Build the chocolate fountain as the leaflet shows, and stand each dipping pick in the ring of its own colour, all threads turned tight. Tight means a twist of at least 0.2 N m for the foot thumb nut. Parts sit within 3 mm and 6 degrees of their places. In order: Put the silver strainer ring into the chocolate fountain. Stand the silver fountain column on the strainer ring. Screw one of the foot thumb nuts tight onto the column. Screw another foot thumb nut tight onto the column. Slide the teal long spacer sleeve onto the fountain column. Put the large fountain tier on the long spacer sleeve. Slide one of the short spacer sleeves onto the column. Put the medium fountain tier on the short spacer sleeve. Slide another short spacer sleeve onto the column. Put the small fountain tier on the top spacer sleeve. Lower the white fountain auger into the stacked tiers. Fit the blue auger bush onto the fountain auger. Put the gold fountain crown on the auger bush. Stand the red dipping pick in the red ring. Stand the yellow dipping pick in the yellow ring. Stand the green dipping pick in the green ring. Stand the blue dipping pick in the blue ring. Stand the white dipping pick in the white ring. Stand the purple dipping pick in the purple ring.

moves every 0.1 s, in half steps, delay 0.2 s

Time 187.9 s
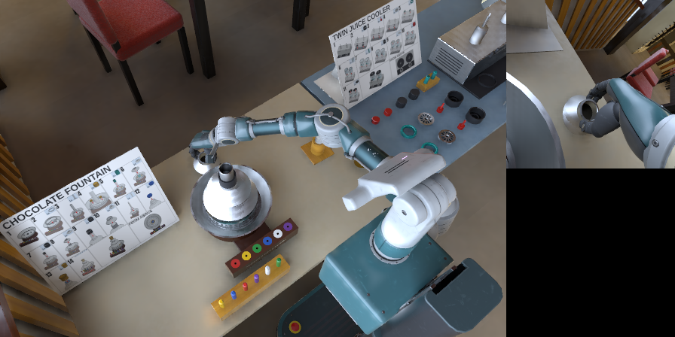C559 R455791435500600500409500541045t515517624i524577625m506577625r490540559l479540553e557719414

R505396489e517440513
R510390482e517436513
R512386474t500520496r499501499l500501499e522434511
R516390467e522440509
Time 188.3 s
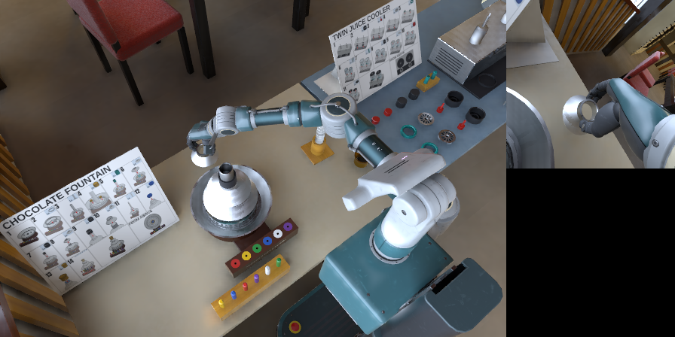C559 R456776435500600500409500541045t515517624i524576625m506577625r490541557l478541552e560711416

R518392462e519442506
R522394456e522438503
R523398451
R527400446
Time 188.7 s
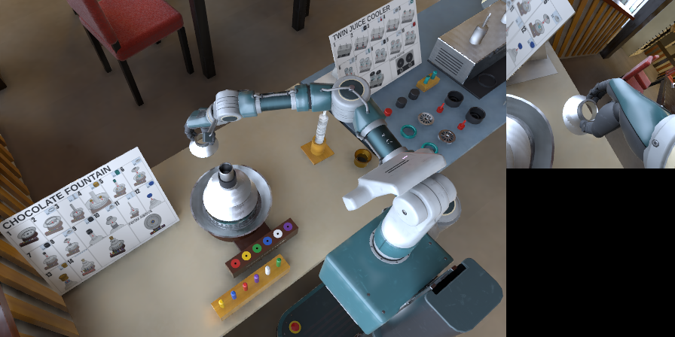C559 R459754429499600500409499541044t514517624i524576625m506577625r490542556l478542551e565698418

R529404440
R531406438
R533412433e522444490
R536416429
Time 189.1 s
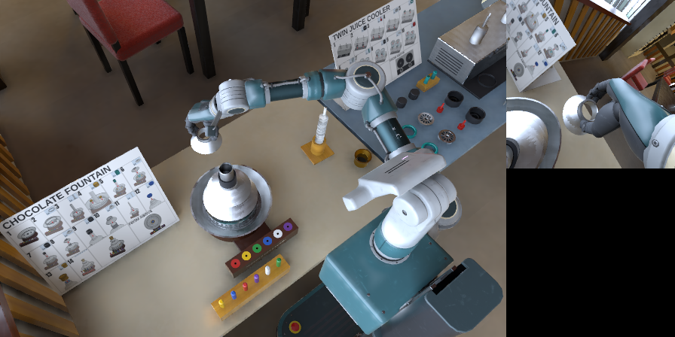C559 R465733418499600500409499541044t514517624i524576625m506577625r490542556l478542551e570686418

R540422424
R541430420
R541448420
R538470424e514466488
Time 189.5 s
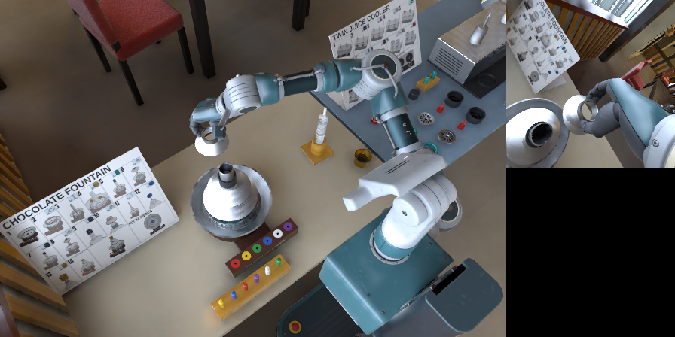C559 R472716404499600500409499541044t514517624i524576625m506577625r490542556l478542551e575675416

R529504440t502520496m500489497r500501499
R520530456
R511544476
R503538489
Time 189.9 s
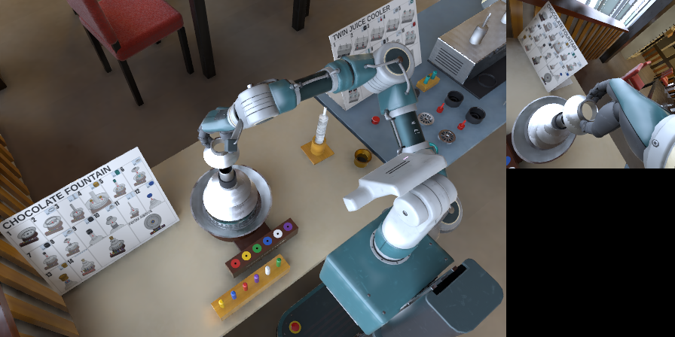C559 R480710390499600500409499541044t514517624i524576625m506577625r490542556l478542551e579668414

R502522494
R499508496
hold
hold
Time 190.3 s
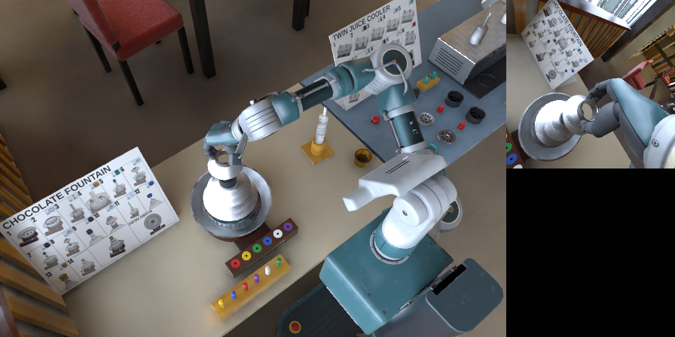C559 R481717387500600500409500541044t515517624i524576625m506577625r490543556l478542550e578670415

R497508495
R498518493502500499500
R498524493
R499522496
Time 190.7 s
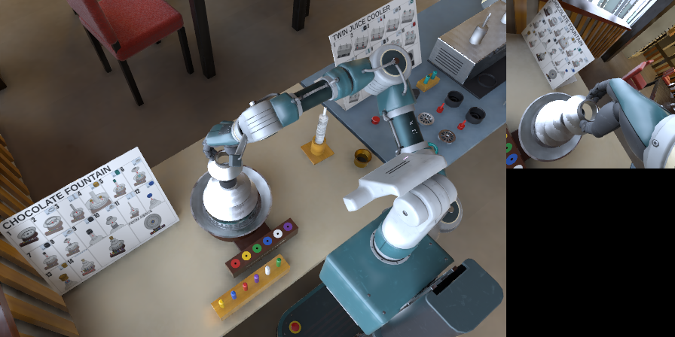C559 R481719387500600500409500541044t515517624i524576625m506577625r490543556l478542550e578671415

R499524498
R501530498
R501536496e495510503
R501536498
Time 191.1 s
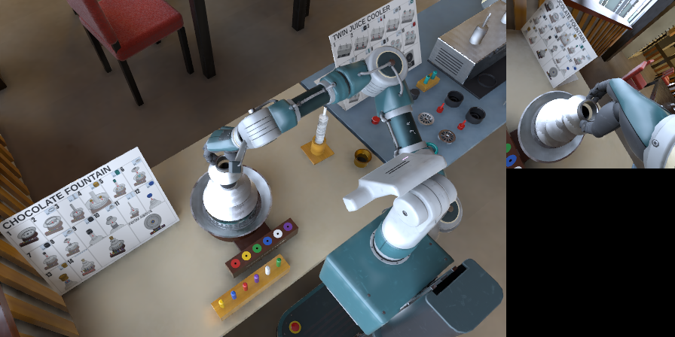C559 R481724387500600501409500541044t515517624i524576625m506577625r490543556l478542550e577673416

R499534498
R499534498
R501528496
R501518496
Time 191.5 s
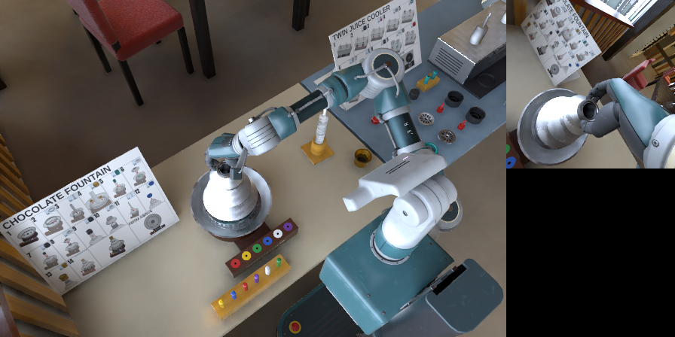C559 R481732387500600501409500541044t515517624i524576625m506577625r490543556l478542550e576676417

R499508496
R499504498
hold
hold
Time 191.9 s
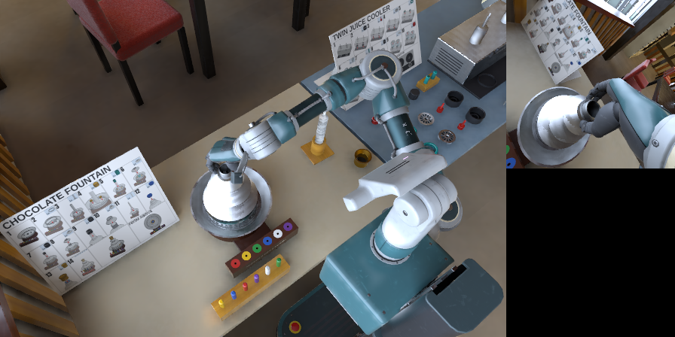C559 R481735387500600501409500541044t514517624i524576625m506577625r490543556l478542550e576677417

R499500498
Rt503520496
hold
hold
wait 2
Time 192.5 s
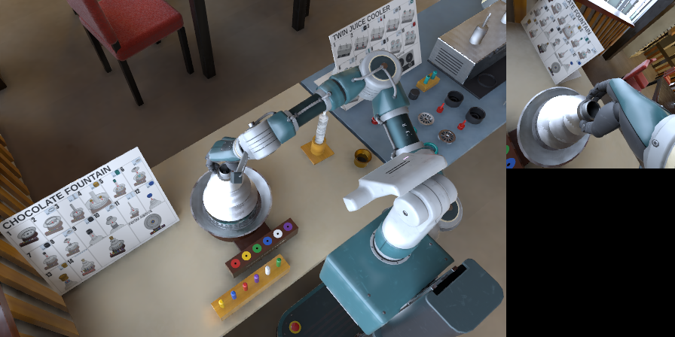C559 R481735387500600501409500541046t515516624i524577625m506577625r490543556l478542550e576677417

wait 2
Rt501514498i500493499m500492498
Rt500504500i500498500m500498500
Rt500499500i500501500m500501500
Rt500499500i499502500m500502500
Rt500499500i500502500m500502500
Rt500498500i500502500m500502500
Rt500494500i500506500m500506500r500499502l500499501
Rt500492500i500508500m500507500r500498504l500499503
Rr500498507l501498506
hold
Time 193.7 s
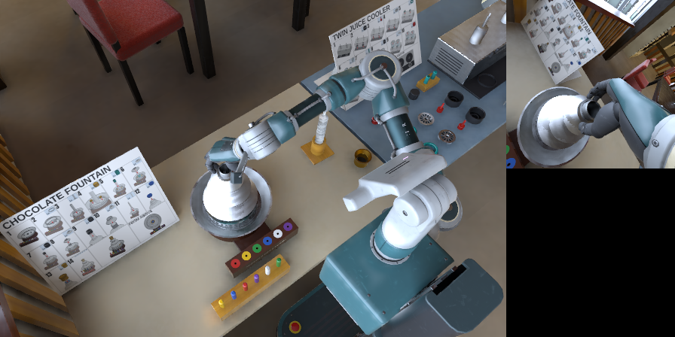C559 R481735387500600501409500541056t515511624i524582625m506583625r490542556l478541551e575677417

Rm500501500l501500502
Rr500500502l500500502
R501494498r500500502
R501482498r500500502
R501466496r500500502l500500502
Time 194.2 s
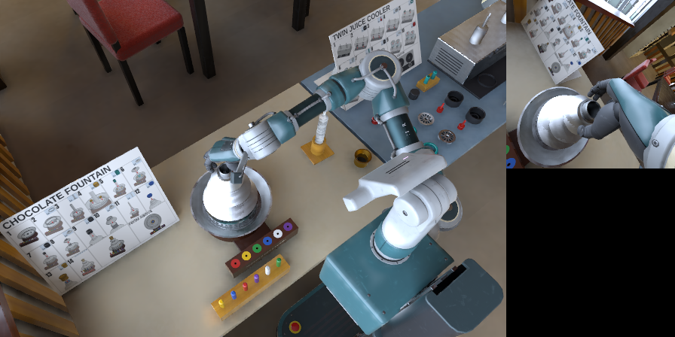C559 R481735387500600501409500541065t515506624i524586625m506587625r490541563l478540557e576677417

R501452498
R509444505502502501500t500504500i500496500m500497500l501500502
R528448519t500509500i500491500m500491500
R550458534501500502500t500512500i500488500m500488500e567490514
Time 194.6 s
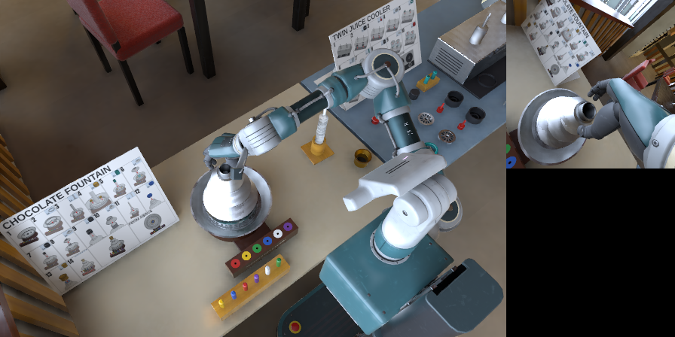C559 R481727387500600501409500541065t515506624i524586625m506587625r490541565l478539559e578674417

R570470553t500512500i500488500m500488500e590502521
R582480560499500502500t500510500i500489500m500489500e602512521
R585488564501500502500t500509500i500495500m500495500e609522519
R585492564501500504500t500503500i500496500m500496500e609528512
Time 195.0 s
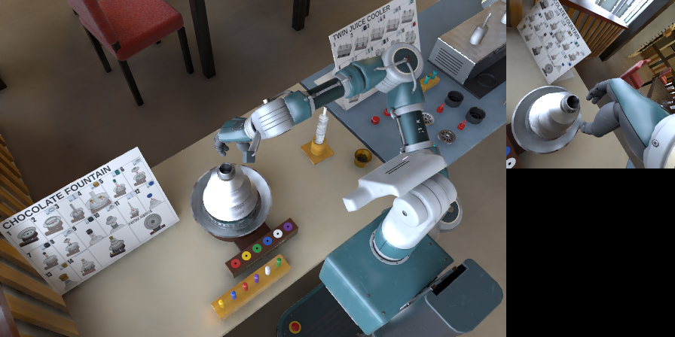C559 R492719395498600502409498541039t515519624i524573625m506574625r490541566l479539560e594674420

R585496564501500504500t500503500e609534506
R585500564501500502500i500498500m500498500e609538500
R585504564501500502500t501509498i499495499m500495499r500500498l500500498e605542492
R585506564501500502500t500503500i500499500m500498500r500499500l500500499e603544485
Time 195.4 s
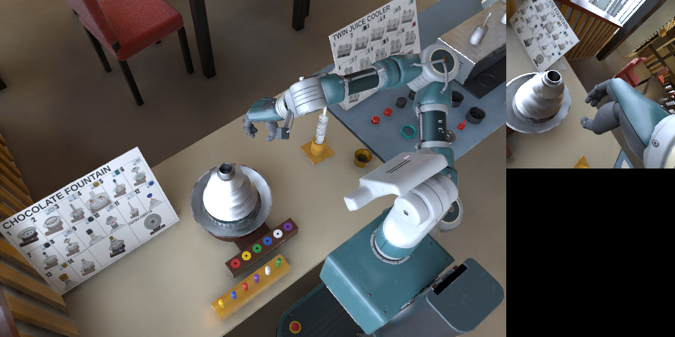C559 R508718408495600502409495541029t515524624i524568625m506569625r490541566l479539560e612678422

R585508564503500503500t500499500i500501500m500501500r500500501l500499500e601544478
R585510564503500503500t499496501l500500501e594544472
R585514564501500502500e587544468
R585516564501500504500e583544462
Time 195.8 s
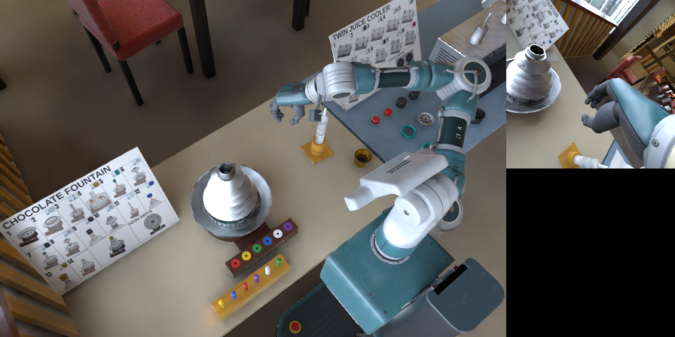C559 R528719423493600504409492541024t515528624i524567625m506567625r490540566l479539559e637689417

R583520563
R580526560501502502500
R570532553501500502500
R558536543
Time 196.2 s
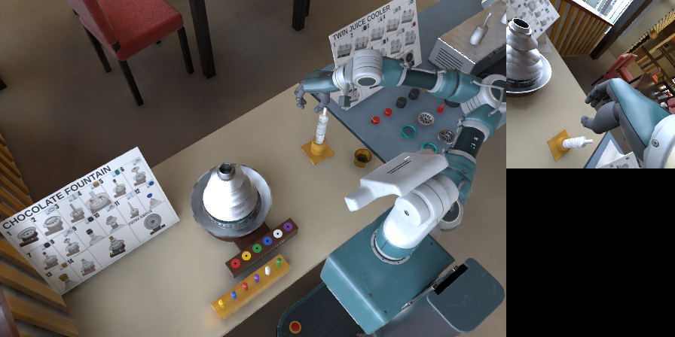C559 R543723435490599504409489541027t515526625i524567625m506568625r490541566l478539560e650695411

R538536526502500501500
R519530512
R506518502
hold
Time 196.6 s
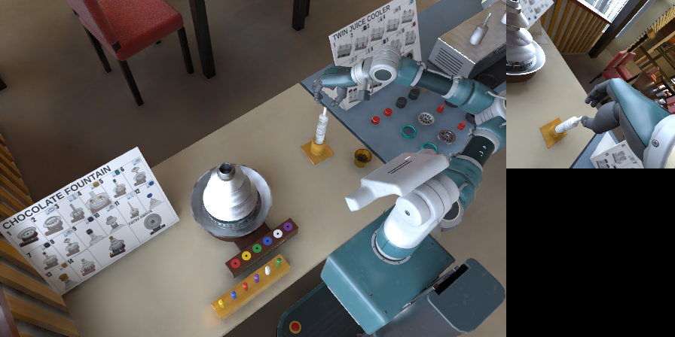C559 R556730445489599505410488541027t515526625i524567625m506568625r490541566l478539560e659701405

R499500498
hold
R499500498
R498510501
R496522505
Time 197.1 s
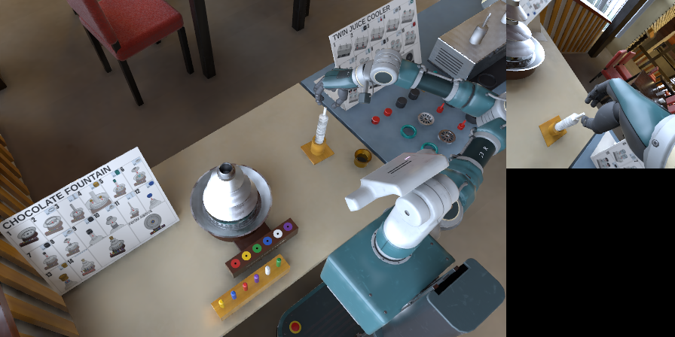C559 R556732445489599505410488541027t515526625i524567625m506568625r490541566l478539560e659702405

R496534505
R498540501t500505500i500497500m500497500
R499538498t500506500i500496500m500495500
R499530496t500506500i500496500
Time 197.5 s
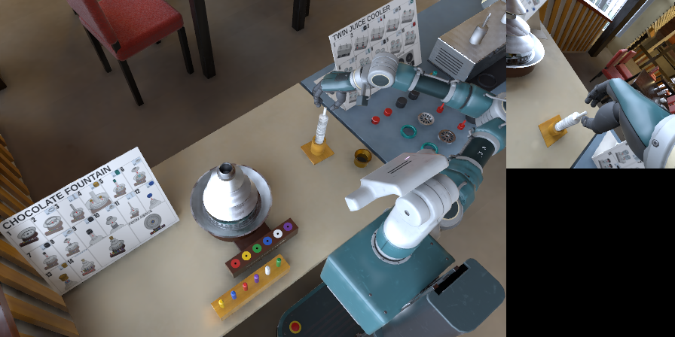C559 R556738447489599505410488541026t515526625i524567625m506568625r490541566l478539560e659703405

R499516496t500505500i500496500m500495500
Rt500505500i500496500m500495500
Rt500505500i500496500m500495500
Rt500505500i500495500m500495500
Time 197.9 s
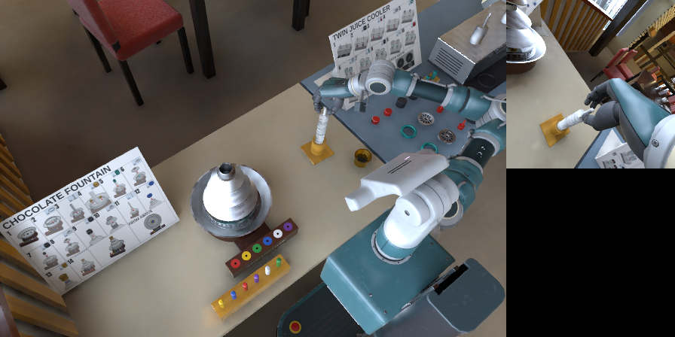C559 R556743447489599505410488541014t515533625i524562625m506562625r490541566l478539560e659704405

Rt500505500i500495500m500495500
Rt500505500i500495500m500495500
Rt500500499i500495500m501500500
Rt500500499i500495500
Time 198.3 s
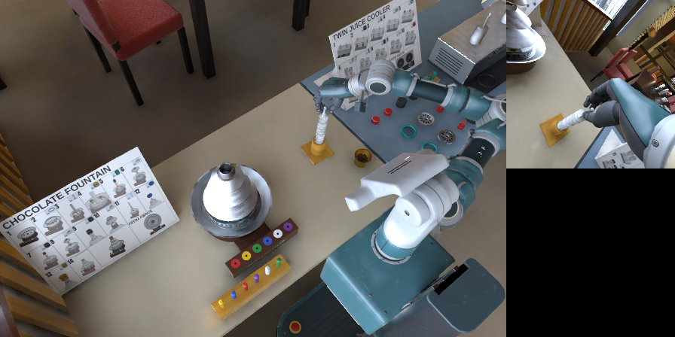C559 R556743447489599505410488541003t515538625i524556625m506557626r490541566l478539560e659704405

Rt500507498i500499499m500496498
Rt500513497i499498498m499493497r500500498l501500498
R501496498t501517495i499497498m499491496r500500497
R501482498t501516495m499490496l501500497
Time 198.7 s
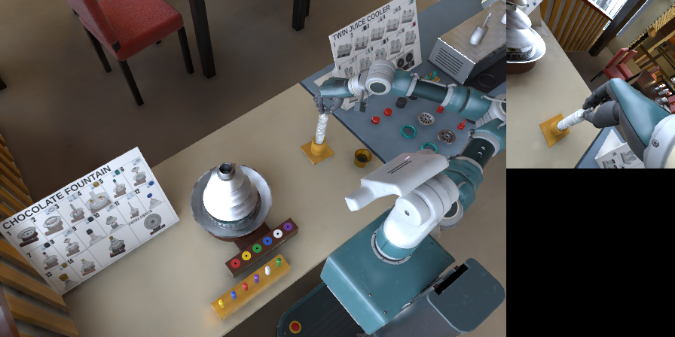C559 R556743447489599505410488541000t516540625i523552624m506557626r490541566l479539559e659704405

R499464498t500514495r500500497
R497446495t499513495i499497499m500489495r500500497l501500497
R499436498m500489495
R499426498r500500497l500500498e493478504
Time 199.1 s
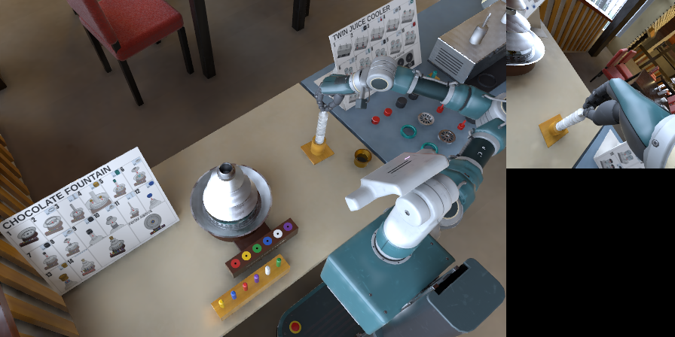C559 R556739447489599505410488541000t517542624i523552624m506557626r490540563l479539556e659704405

R495420494l500500498
R484418485
R467422471t498513495r500501497l500501498
R448422457
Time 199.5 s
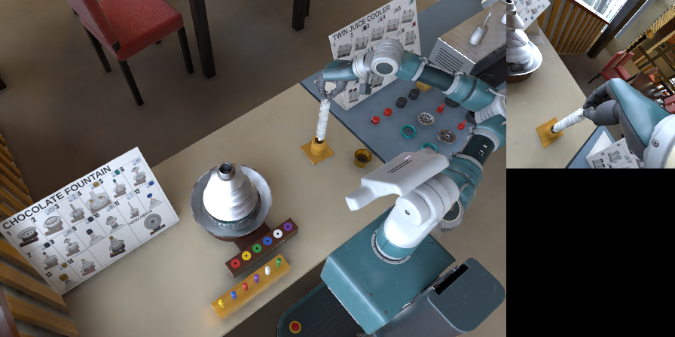C559 R555721446489599505410487541000t517541625i523552624m507557626r490540559l479539553e656699407

R437424447
R430426441
R429430439r500501499l500501499e441448524
R427432438e438442519
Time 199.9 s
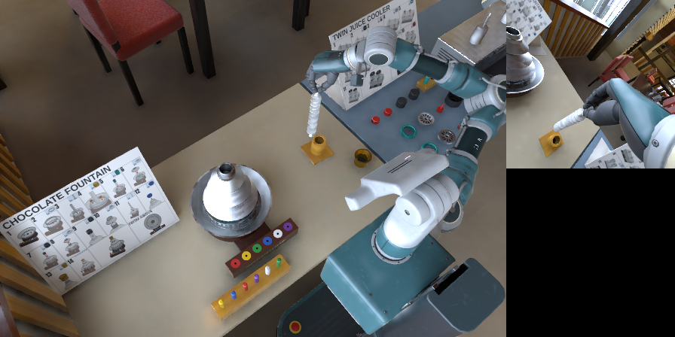C559 R545708438489599505410488541000t517541625i523552624m507557626r490541557l479540552e649693411

R425434437
R423438437r499501499
R424440435
R424440435e425442500
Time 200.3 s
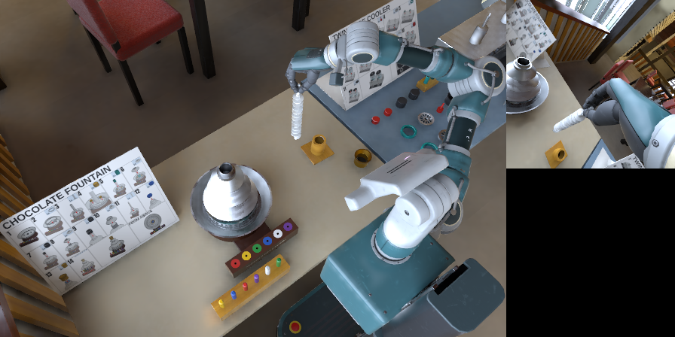C559 R527693424489599505410488541000t517541625i523552624m507557626r490542556l478541551e632678416

R424440435e423440493
R422442434e421442486
R420444432e418446481
R420448432e417448477
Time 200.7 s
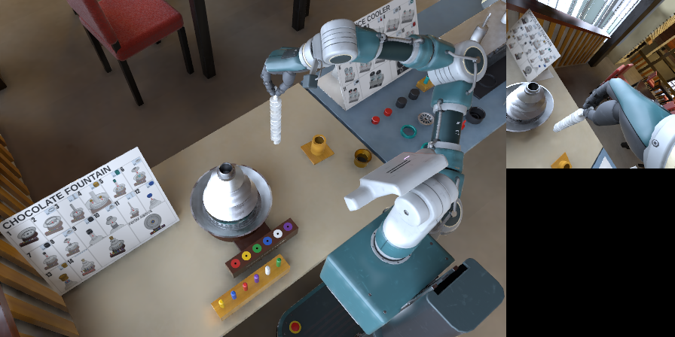C559 R514682413489599505410488541000t517541625i523552624m507557626r489542556l478541551e619669416

R420450432e416452472
R418454431e414456466
R418458431e416460460
R425470437e424468462
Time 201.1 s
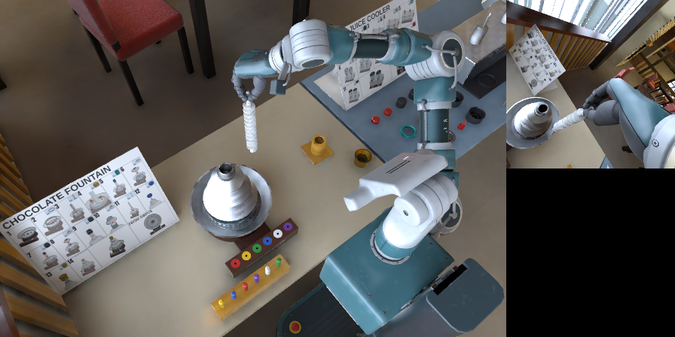C559 R497672400489599505410488541000t517541625i523552624m507557626r489542556l478541551e601657411

R437484445e438478469
R459504464t497513495r500501500
R477516478
R492514491
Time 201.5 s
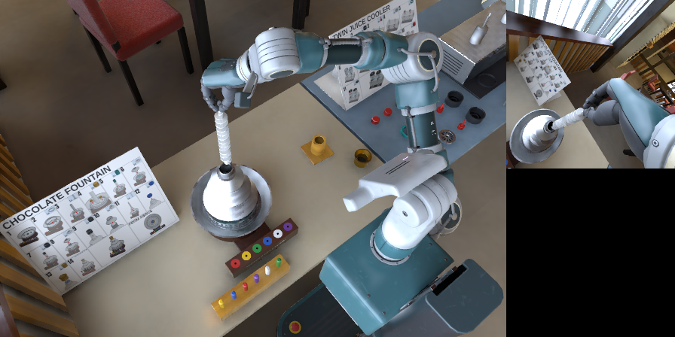C559 R483667388489599505409488541000t517541625i523552624m507557626r489542556l478541551e585650403

hold
hold
hold
R497508495
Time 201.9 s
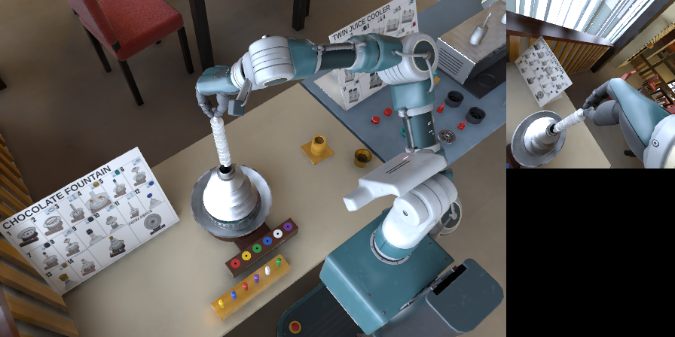C559 R481669387489599505410488541000t517541625i523551624m507557626r490543556l478541551e583650403

R495516496
R495522496
R497522497
R499522496
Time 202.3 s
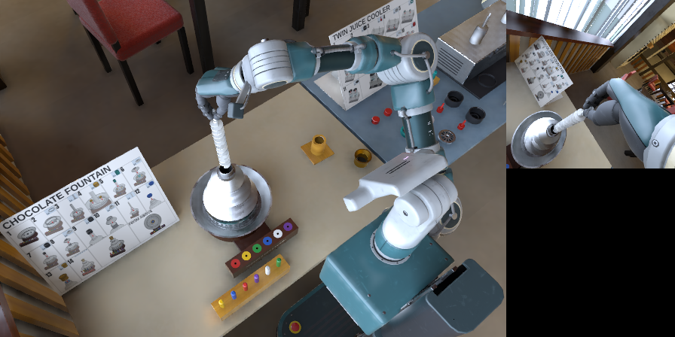C559 R480671387489599505410488541000t517541625i523551624m507557626r490543556l478541551e582651403

R501522496
R501520496
R499518496
R499516496
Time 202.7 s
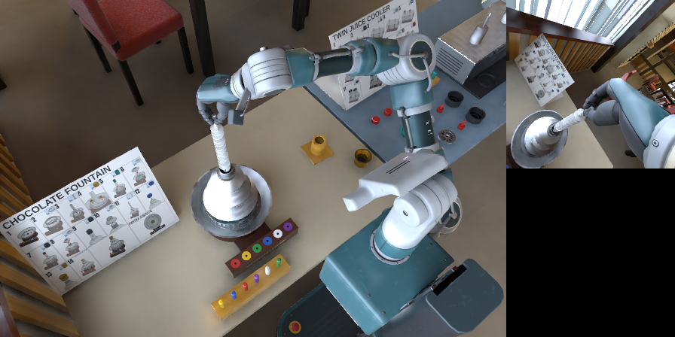C559 R480676387489599505410488541000t517541625i523551624m507557626r490543556l478541551e583652404

R499516496t496512495m499489494
hold
hold
hold
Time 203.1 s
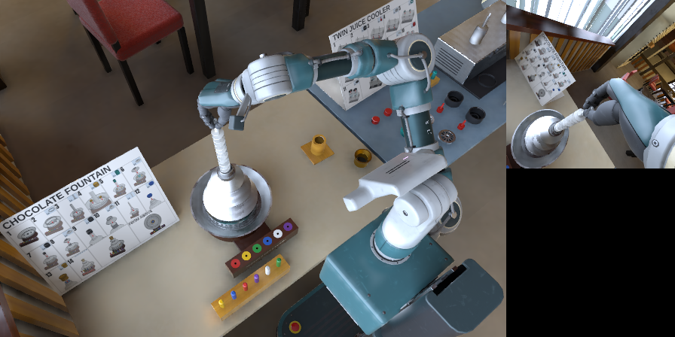C559 R480680386489599505410488541000t516541625i523551624m507557626r490543556l478541551e583654406

hold
hold
R501514498
R502530499e508508507
R502542499e507510511
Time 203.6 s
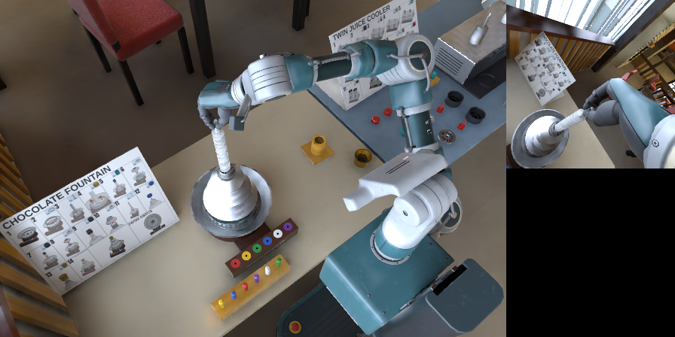C559 R480680386489599505410488541000t516540624i523551624m507557626r490543556l478541551e583654406

R503546497e505514512
R502556494e504518516
R502568494e503522518
R501572496501498502500e503524518
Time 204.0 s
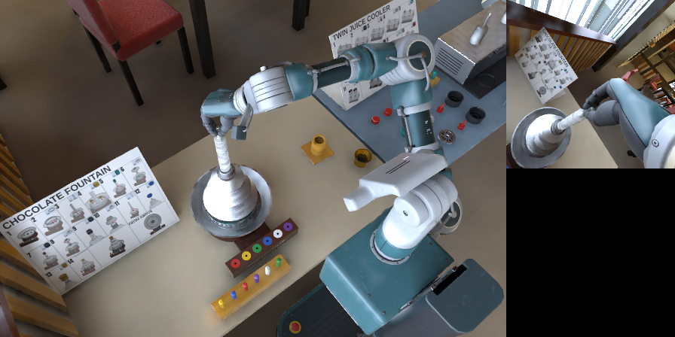C559 R481689387489599505410488541000t516540624i523551624m507557626r490543556l478541551e584656408

R503574497
R503572497
R502574494
R502576494
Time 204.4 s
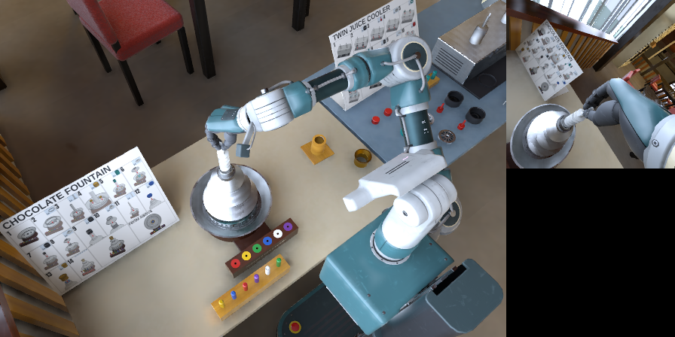C559 R481705387488599505409487540000t516540624i523551624m507557626r490543556l478541551e584662412

R502574494501500502500e494524513
R501564496
R501550496
R501536496
